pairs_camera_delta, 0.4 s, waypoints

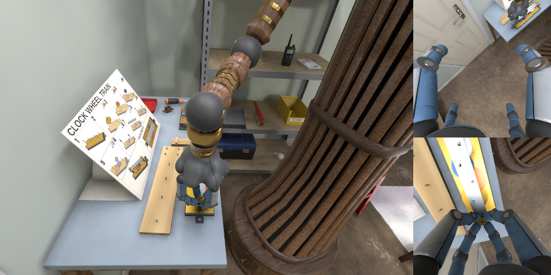R -17 171 592, -5 79 61, 50 56 -67, 17, tips 0 -18 179, 18 -1 178, 1 19 179, -18 1 178. L 317 15 0, -56 67 49, -8 -63 77, 195, tips 0 110 179, 110 0 179, 0 -110 179, -110 0 179. Camera 575, 6 -79 -61

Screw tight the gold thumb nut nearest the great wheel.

R: position x=+0 y=+0 z=+0 rotation rx=-2.7 ry=+36.8 rz=+29.0 grip=-15 thumb thumb_x=+0 thumb_y=+8 thumb_z=-4 index index_x=-11 index_y=+2 index_z=-6 middle middle_x=-1 middle_y=-12 middle_z=-6 ring ring_x=+11 ring_y=-2 ring_z=-6 | L: position x=+0 y=+0 z=+0 rotation rx=-0.1 ry=+0.0 rz=+0.0
